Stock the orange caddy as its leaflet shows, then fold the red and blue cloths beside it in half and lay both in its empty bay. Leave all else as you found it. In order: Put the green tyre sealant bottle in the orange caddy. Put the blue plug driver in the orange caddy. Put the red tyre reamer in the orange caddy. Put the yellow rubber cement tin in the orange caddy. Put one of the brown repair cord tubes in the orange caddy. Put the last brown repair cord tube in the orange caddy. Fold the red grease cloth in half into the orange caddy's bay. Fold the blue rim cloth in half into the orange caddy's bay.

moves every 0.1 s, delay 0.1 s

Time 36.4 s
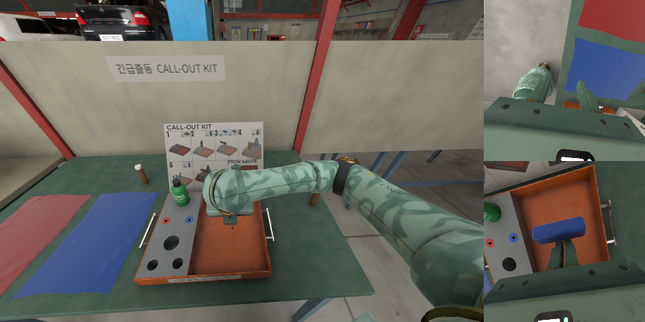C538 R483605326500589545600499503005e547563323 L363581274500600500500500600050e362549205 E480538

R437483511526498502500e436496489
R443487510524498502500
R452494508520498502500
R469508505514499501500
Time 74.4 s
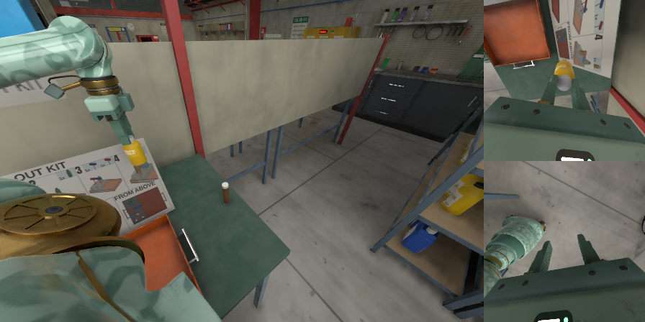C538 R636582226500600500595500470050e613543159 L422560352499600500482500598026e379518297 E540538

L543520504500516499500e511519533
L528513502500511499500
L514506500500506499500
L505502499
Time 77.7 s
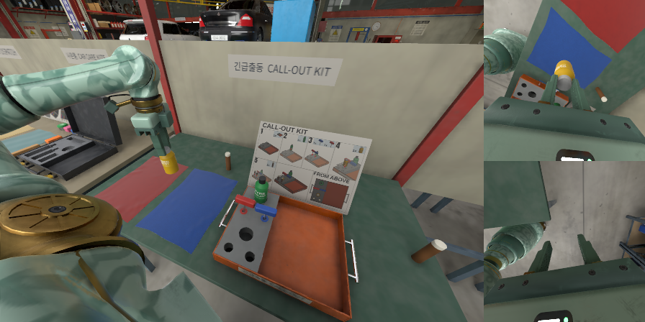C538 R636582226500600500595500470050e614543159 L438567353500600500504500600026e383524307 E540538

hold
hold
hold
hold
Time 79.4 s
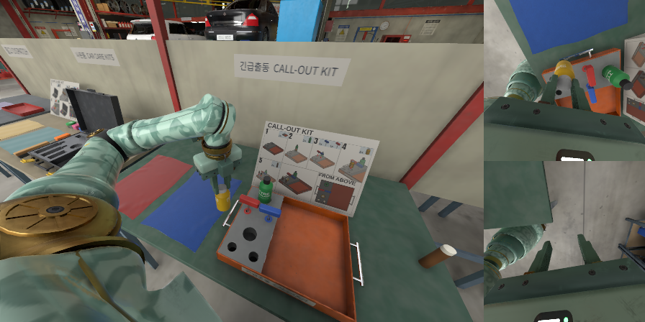C538 R636583226500600500595500470050e613543159 L488589328499600501589500546026e423557339 E540538

L542531478499527499500
L530530483500520499500
L516524491500511500500
L505516497500504500500
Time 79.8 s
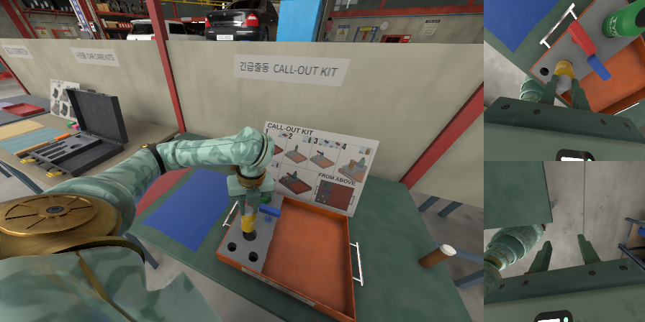C538 R636583226500600500595500470050e613543159 L503601320500600500599500512026e438569340 E540538

L500509500
hold
hold
hold
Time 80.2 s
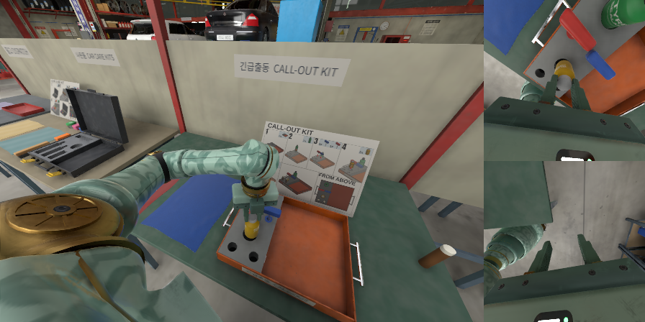C538 R636583226500600500595500470050e613543159 L504604320500600500599500511026e438571339 E540538

hold
L499499500
hold
L499499500
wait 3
L499500500
L498502499
L497504499
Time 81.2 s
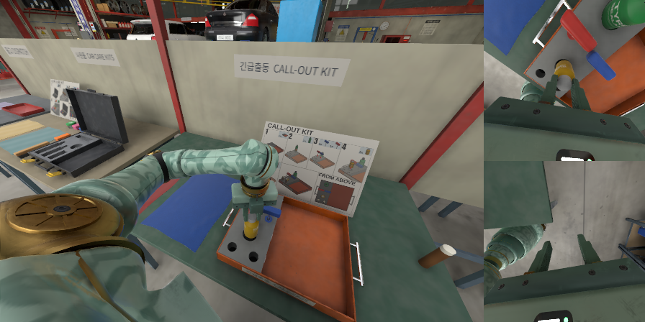C538 R636583226500600500595500470050e613543159 L504605320500600500599500511026e437571338 E540538

L498505498
L499505498
L500505498
L500505499
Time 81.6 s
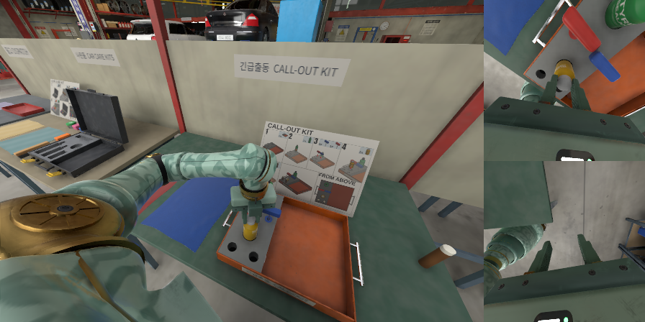C538 R636583226500600500595500470050e613543159 L503607319500600500599500511026e436572338 E540538

L499505500
L499505501
L499506500
L500506500
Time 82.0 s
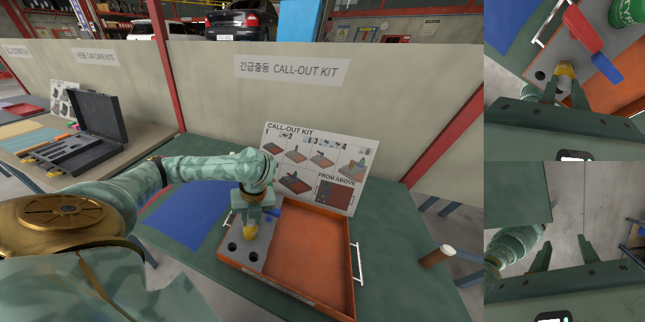C538 R636583226500600500595500470050e613543159 L503610319500600500599500511026e435574336 E540538

L500505499e500508496
L500505499
L500505500
L499505500
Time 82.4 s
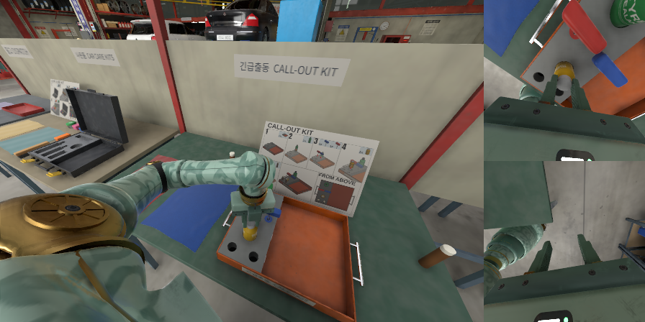C538 R636583226500600500595500470050e613543159 L503612319500600500599500511026e435577335 E540538

L499505500
L500505500
L500505500
L500505499
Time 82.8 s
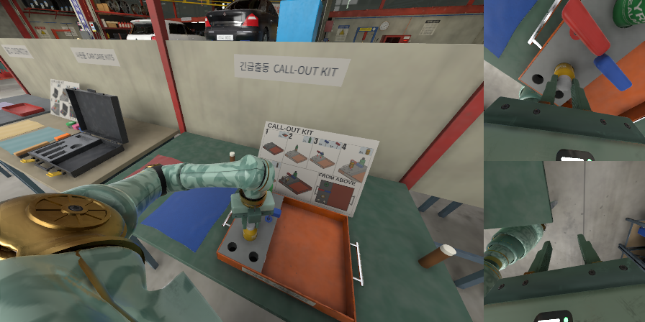C538 R636583226500600500595500470050e613543159 L503614319500600500599500511026e435579334 E540538

L499505499
L499503500
hold
L500503500
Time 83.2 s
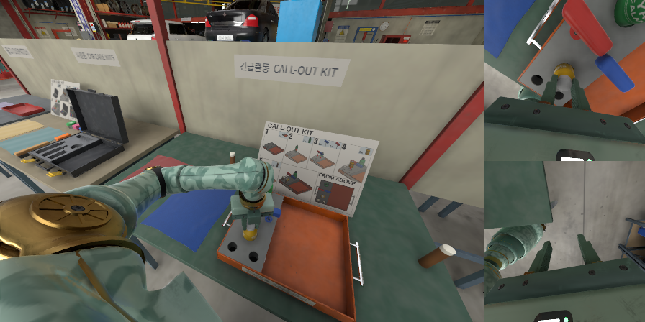C538 R636583226500600500595500470050e614543160 L503615319500600500599500511026e434580333 E540538

hold
L500500500500500500500
hold
hold
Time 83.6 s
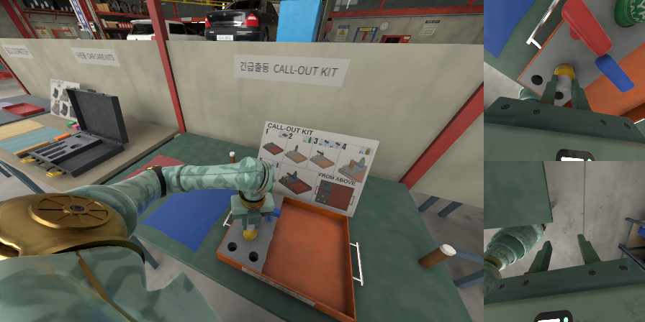C538 R636583226500600500595500470050e613543159 L503615319500600500599500511026e435580333 E540538

hold
L500499500
hold
hold
hold
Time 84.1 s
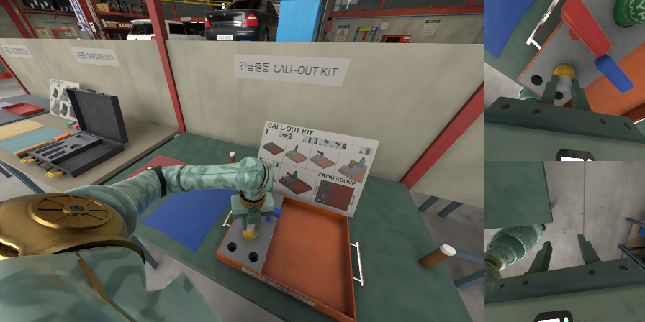C538 R636583226500600500595500470050e613543159 L503615319500600500599500511026e435579333 E540538

L499499499500500500532
hold
L500500500
L500500500
R500500500500500500505
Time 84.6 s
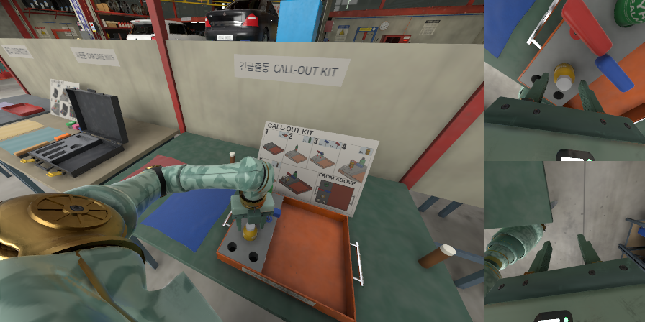C538 R636583226500600500595500470050e613543159 L503615319500600500599500511058e435579333 E540538

R500501505 L499498500
R500502514501499500500 L499495500
R500505530502498499500 L500484500
R500508547504497498500 L500470500500500500492
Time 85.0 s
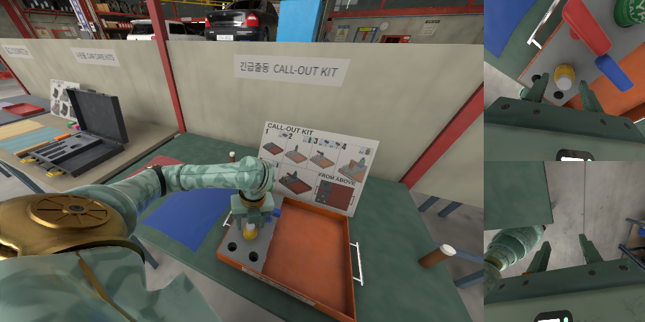C538 R636583230500600501596501471055e615545164 L503614319500600500599500511058e435577335 E540538

R501511559505497498500 L499459502500499500500
R501513564505496498500 L497453504500497500500
R501514566506496498500 L491456511500489500500
R501516566506496498500 L482464522499479500500
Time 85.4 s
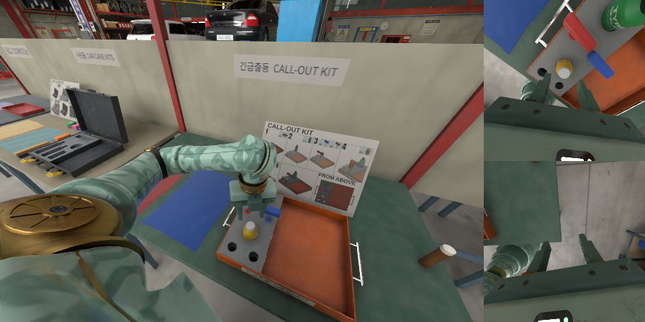C538 R637588254501600507597500476055e619551185 L502597320500600501599500515050e435561342 E540538

R500519565506496498500 L474472532499469500500
R499522564506496498500 L469477539500463500500
R500524562506496498500 L467481541500461500500
R501523560506497498500 L466484543500460500500
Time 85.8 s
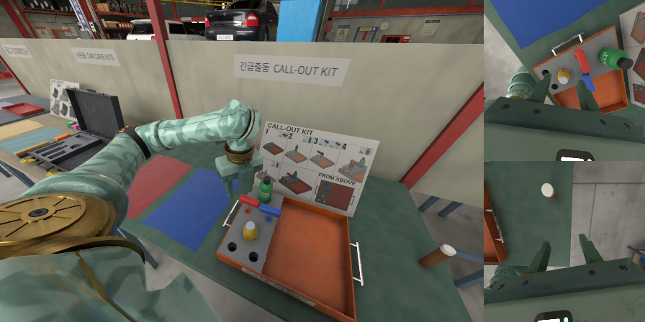C538 R637597280502599514598501481055e616558208 L492585334500600500582500557050e420549340 E540538

R501519549505497498500 L465490544500460501500
R500513534504498498500 L464495545500460501500
R500506518 L464498544500461500500
R500502507 L465500543501463500500
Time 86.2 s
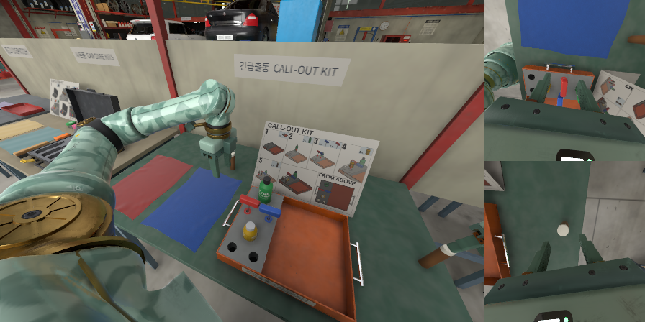C538 R637604298503598519599500485055e610560222 L477582353500600499538501593050e408544334 E540538

L471501536501469501500
L480501524501479501500
L489500513501489501500
hold
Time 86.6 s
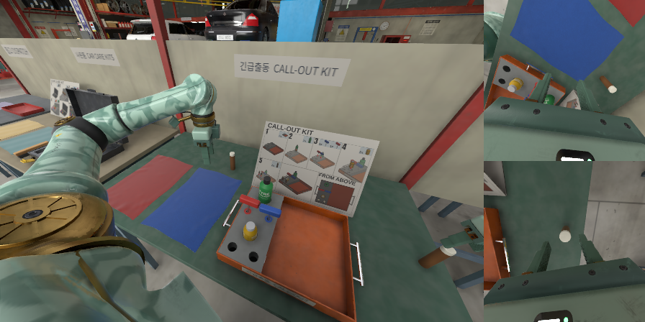C538 R638604299504598520599500485055e610560222 L467582366500600500499500600050e404543332 E540538

R500499499
L501499499500500500500
hold
hold
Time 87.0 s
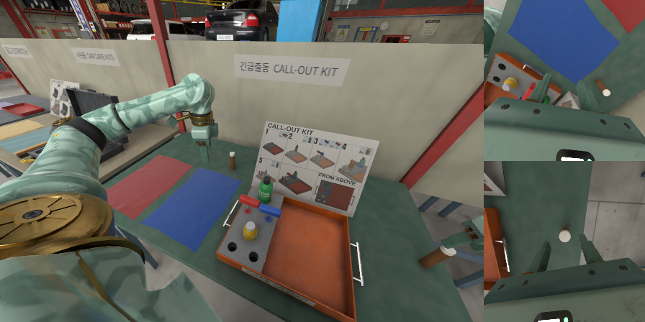C538 R638604299504598520599500485055e610560222 L466582367500600500497500600050e404543332 E540538

R500506500
R500517501500500500491
R500529503
R500535505
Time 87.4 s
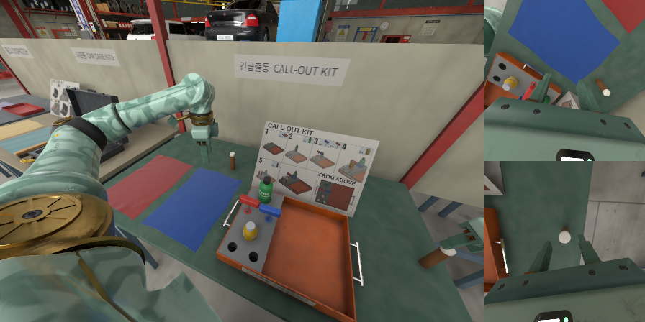C538 R638609300503598520599500485046e609563223 L466582367500600500497500600050e404543332 E540538

R500533505 L499500500
R500526504
R500516502501500500500
R500506501501500500460
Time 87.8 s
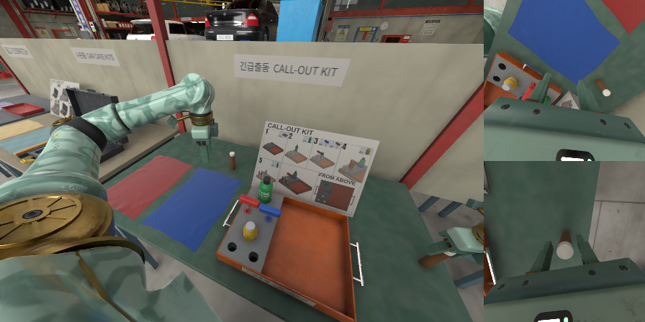C538 R638622302503598520599500485046e606567225 L466582367500600500498500600050e404543332 E540538

R500500500500500500460
R499499500500500500466
hold
R500499499
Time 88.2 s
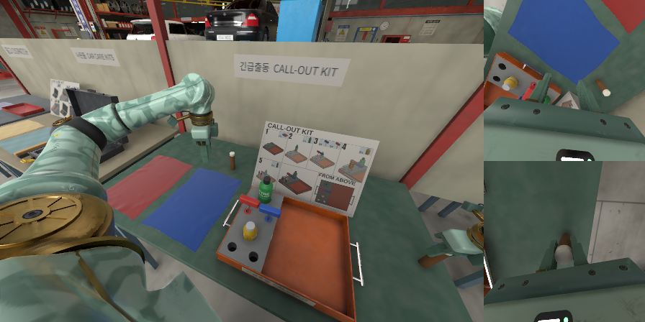C538 R638623302503598520599500485025e606567226 L466582367500600500498500600050e404543332 E540538

R500495499
R499489500
R491482500500498500500
R478478499500495500500
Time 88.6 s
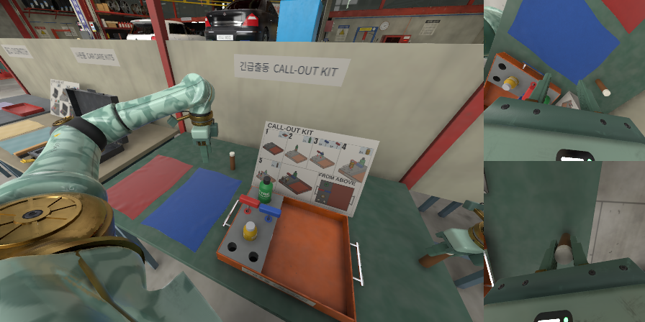C538 R638620302503598520599500485025e606566225 L466582367500600500498500600050e404543332 E540538

R462479499500491500500
R448483500500488500500
R438487500500486501500
R434490500499485501500
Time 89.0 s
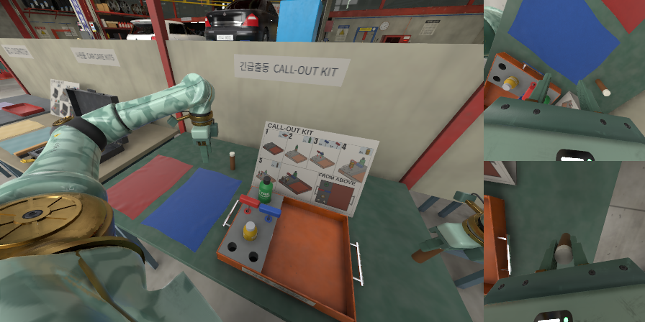C538 R621612302501598521600499498025e608567220 L466582367500600500498500600050e404543332 E540538

R434490500499485501500
R434490500500485501500
R434489499500485501500
R434490499499485501500
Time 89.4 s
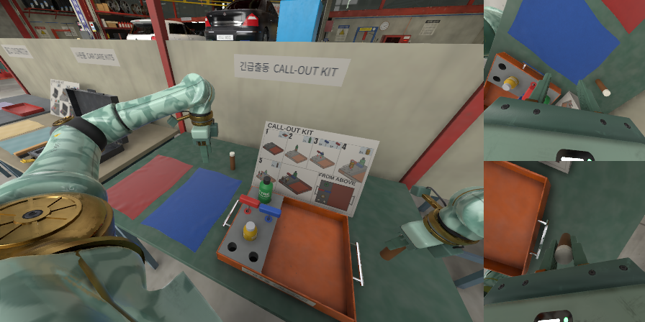C538 R594608302497598521598499519025e607568222 L466582367500600500498500600050e404543332 E540538

R434491500499485500500
R433492500500485500500
R433493500500485501500
R433495499500485501500
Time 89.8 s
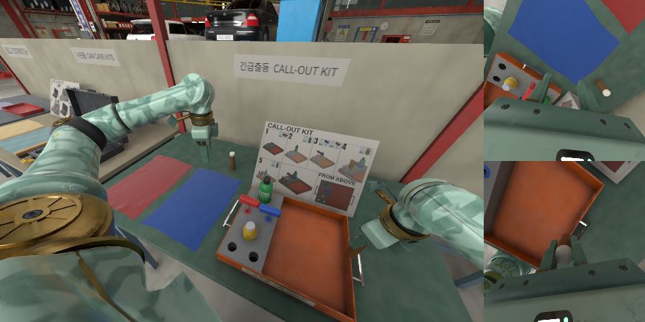C538 R567605303493598519592499539025e602567231 L466582367500600500498500600050e404543332 E540538

R434496499500485501500e476502529
R434496499500485500500e472503530
R435496499500486500500
R435496499500486500500
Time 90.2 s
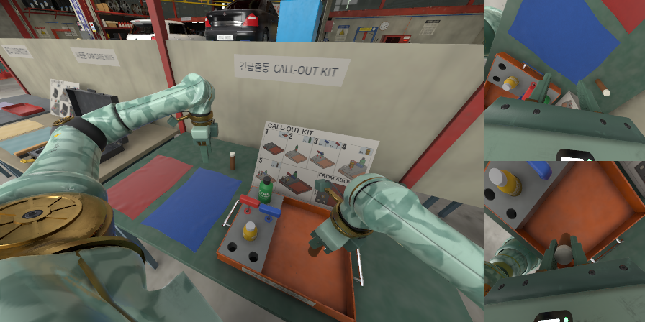C538 R539603303489598517581499558025e591567244 L466582367500600500498500600050e404543332 E540538

R435497499500486501500
R436498499500486501500e460501527
R445501499501487501500e462505521
R458508499501490500500e469510512
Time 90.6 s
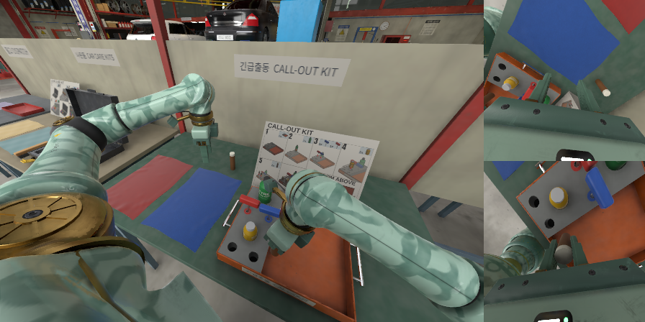C538 R513603303485598513568500573025e575567255 L466582367500600500498500600050e404543332 E540538

R474512499500494501500
R489512499
R498509500
R500504500501500500500
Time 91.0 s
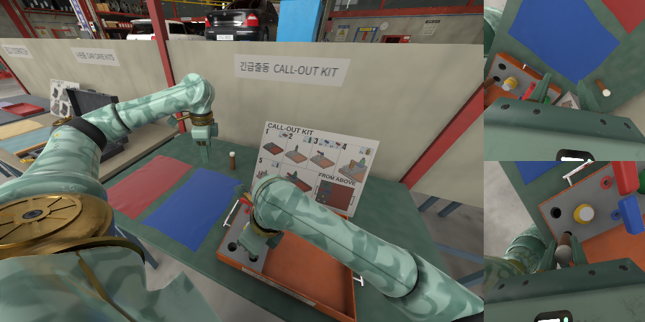C538 R504607302484598512562500578025e570571256 L466582367500600500498500600050e404543332 E540538

hold
hold
hold
R502500499
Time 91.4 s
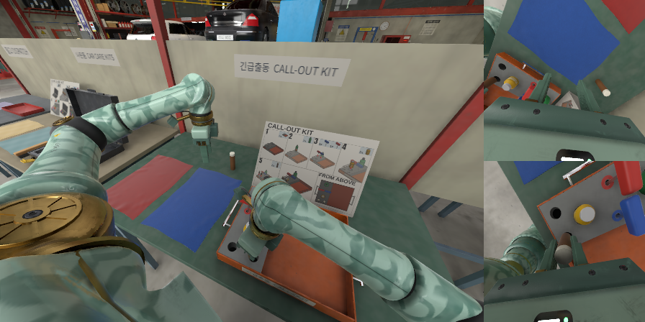C538 R503608302484598513562500578025e570571256 L466582367500600500498500600050e404543332 E540538

R503502499
R504503498
R504504498
R503504499
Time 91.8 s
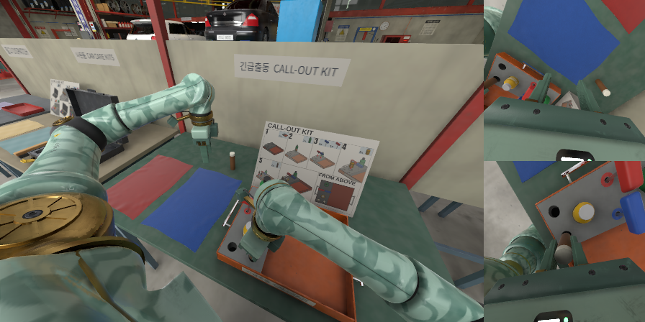C538 R505609302484598513562500578025e571572255 L466582367500600500498500600050e404543332 E540538

R500504500
R499504501
R499505501
R500505500
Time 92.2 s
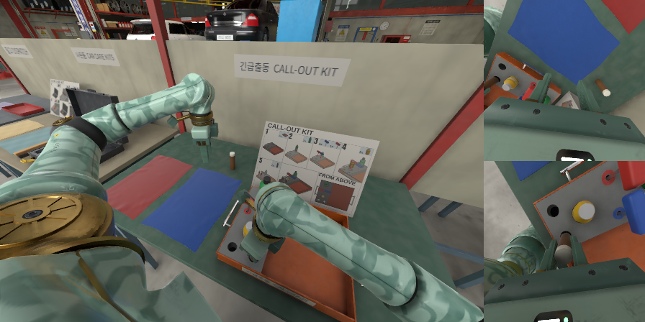C538 R505611302484598513562500578025e571573254 L466582367500600500498500600050e404543332 E540538

R500505499
R500506499
R500506499
R500505499
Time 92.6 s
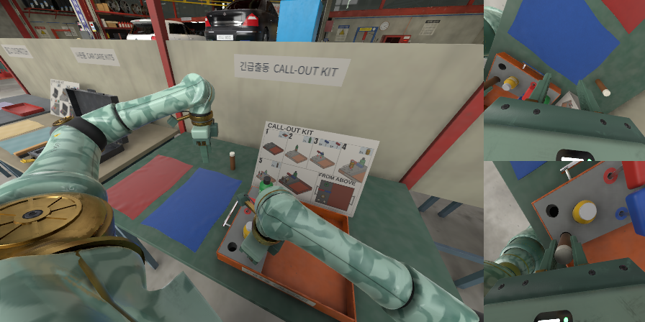C538 R505614302484598513562500578025e570575254 L466582367500600500498500600050e404543332 E540538

R500505499
R500506499
R500506499
R501505499
